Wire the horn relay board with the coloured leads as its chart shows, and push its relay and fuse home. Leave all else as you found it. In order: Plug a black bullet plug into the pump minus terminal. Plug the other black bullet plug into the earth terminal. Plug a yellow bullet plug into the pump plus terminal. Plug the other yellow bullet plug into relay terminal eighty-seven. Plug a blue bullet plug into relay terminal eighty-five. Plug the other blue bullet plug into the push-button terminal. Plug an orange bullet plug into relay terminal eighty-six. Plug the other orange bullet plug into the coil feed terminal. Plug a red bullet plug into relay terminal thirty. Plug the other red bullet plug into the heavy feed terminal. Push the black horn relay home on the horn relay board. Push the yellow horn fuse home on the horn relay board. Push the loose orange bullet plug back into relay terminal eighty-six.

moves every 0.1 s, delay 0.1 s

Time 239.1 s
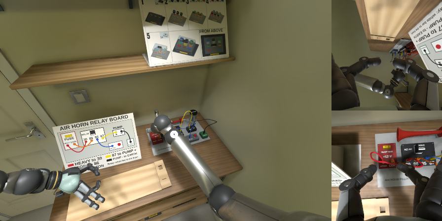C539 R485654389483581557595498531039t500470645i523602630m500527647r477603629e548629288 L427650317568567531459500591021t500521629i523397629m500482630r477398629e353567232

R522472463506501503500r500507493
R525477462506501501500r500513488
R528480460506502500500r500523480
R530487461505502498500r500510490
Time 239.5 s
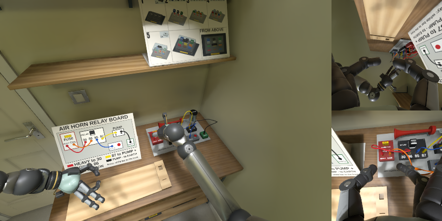C539 R493646375477574563595503532039t500471645i523601630m500527647r477597634e558637271 L427651316568567531459500591021t500521629i523397629m500482630r477398629e353566230

R525495475503501499500r500500501
R517499486r500499502
R508500494
Rr500498502
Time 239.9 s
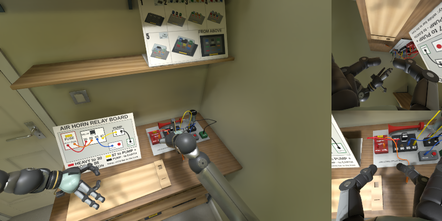C539 R502642365478571567595501531039t500471645i523601630m500527647r477605627e569638264 L427650318568567531459500591021t500521629i523397629m500482630r477398629e352567233

R501499499501500500500
R502499498
Rr500502498
hold
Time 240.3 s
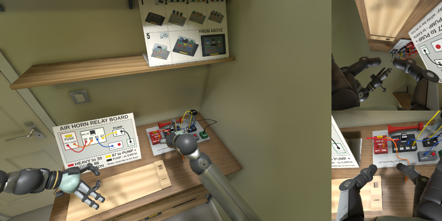C539 R503642364478571567595501530039t500471645i523601630m500527647r477601631e572638263 L427650317568567531459500591021t500521629i523397629m500482630r477398629e353567232

hold
R501501500
R501501500
hold
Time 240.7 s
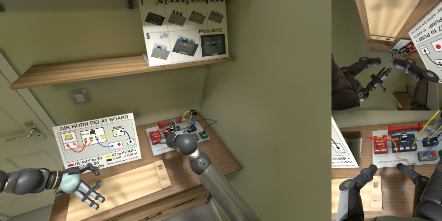C539 R503642364478571567595501530039t500471645i523601630m500527647r477601631e572638263 L427651317568567531459500591021t500521629i523397629m500482630r477398629e353567232

hold
B500499499
B501491491
B504478478
B505468470
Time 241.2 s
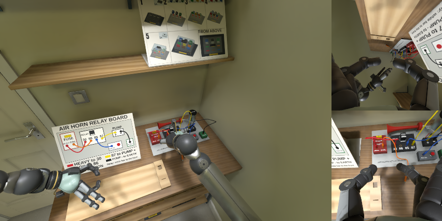C539 R504642364478571567595500530039t500471645i523601630m500527647r477601631e573638264 L428651318568566531459500591021t500521629i523397629m500482630r477398629e354567233

B505470472
B503481482
hold
hold
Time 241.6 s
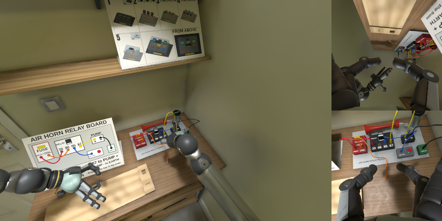C539 R502643363477571567595502530039t500471645i523601630m500527647r477601631e567638261 L426650317567567530459500591021t500521629i523397629m500482630r477398629e349567230

hold
hold
hold
hold
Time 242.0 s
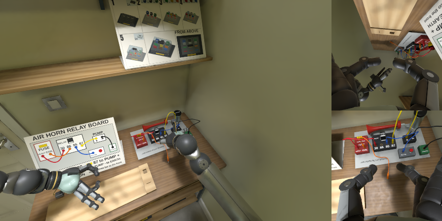C539 R504642364478571568595500530039t500471645i523601630m500527647r477601631e574638264 L428651318568566531459500591021t500521629i523397629m500482630r477398629e355567233

hold
hold
hold
R507502500500501500500t500502500m500499500r500502498 L507501502499497501500
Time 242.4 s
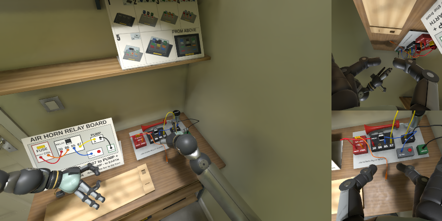C539 R503642364478571567595501530039t500471645i523601630m500527647r477601631e571638263 L427650317568567531459500591021t500521629i523397629m500482630r477398629e352567232

R518507502500503500500t500505500m500495500 L518504507497493501500
R530512504501505500500t500506500m500494500 L528507511494489502500
R538514506501506500500t500506500r500502498 L534508513493486503500
R541515507501507500500t500505499i500501499m500494499 L538509515492484504500
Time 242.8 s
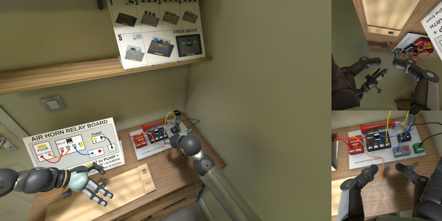C539 R511645365481570569596500526032t500474645i523601630m500524647r477601631e575638260 L434653320564569534450504587021t500521629i523397629m500482630r477398629e354570237

R541516506502508500500t500512496i500499501m500483494r500499500e516498486 L537510515492484504500
R543517507502508500500t500503499i500501499m500497499r500502498e516497486 L537510515492483504500
R542516507501508500500t500499500i500502498m500503501r500504496e511498487 L537509516492483503500
R540515506501507500500m500508503r500503498e508498489 L538509515492484503500
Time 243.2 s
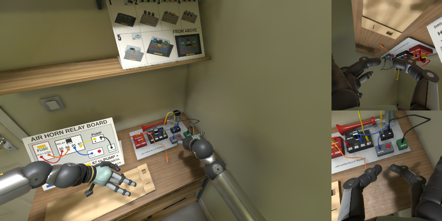C539 R528653368489569571599500515012t500482643i523601631m500512644r477598633e579638252 L449658327550577539430510571021t500521629i523397629m500482630r477398629e359579251

R536514506501506500500t500497501e507499491 L538510515492484504500
R528510504501505500500i500503497r500504496 L538511515491484504500
R519506502501504500500r500503497 L537511515491484504500
R510503501r500502498 L537510515492483504500e547511548
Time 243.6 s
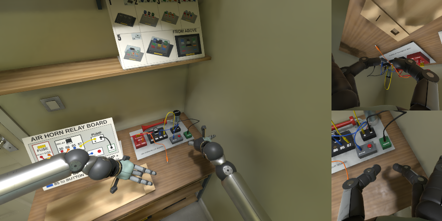C539 R544659370496568573600500506023t500479645i523601631m500520647r477600631e581637247 L465663334536585539415513550021t500521629i523397629m500482630r477398629e373587272

L537510515492483503500e552508545
L536510516492484503500
L534510516492484504500
L532509516492484504500
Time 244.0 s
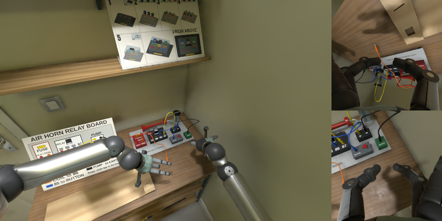C539 R546661371497568573600500504024t500479645i523601631m500520647r477602629e582637246 L480668341522591536404513526021t500521629i523397629m500482630r477398629e395592290

L530509517492484503500
L529510519491483503500
L526511519492484504500
L521517518494487503500
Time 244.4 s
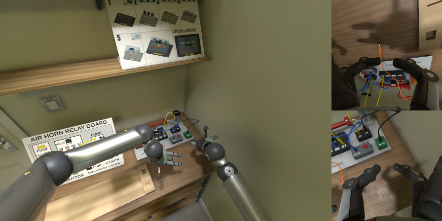C539 R546660371497568573600500504024t500479645i523601631m500520647r477602629e582637246 L494673349509596528400509500021t500521629i523397629m500482630r477398629e420593301

L514523517495490502500
L505524513
L499520508500498500500
R498498498 L497511504
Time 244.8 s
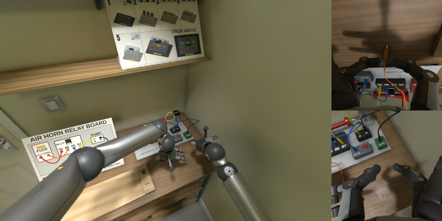C539 R546661371497568573600500504024t500479645i523601631m500520647r477602629e581637246 L500681356502598521401505485021t500521629i523397629m500482630r477398629e439593302

hold
L499499499
hold
hold
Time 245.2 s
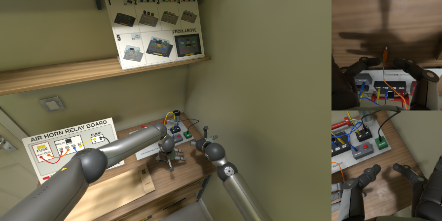C539 R546660371497568573600500504024t500479645i523601631m500520647r477602629e582637246 L500685358502598521401505484021t500521629i523397629m500482630r477398629e441594302

hold
hold
R497498498 L498499498
hold
hold
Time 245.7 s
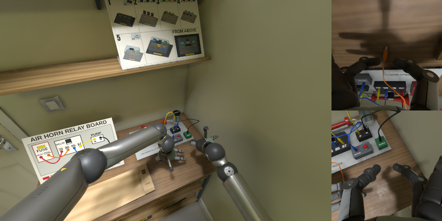C539 R545660370497568573600500504024t500479645i523601631m500520647r477602629e581637246 L500685358502598521401505484021t500521629i523397629m500482630r477398629e440594302

hold
L500509504500502500500
L501519509500503500500
L502522509500503500500
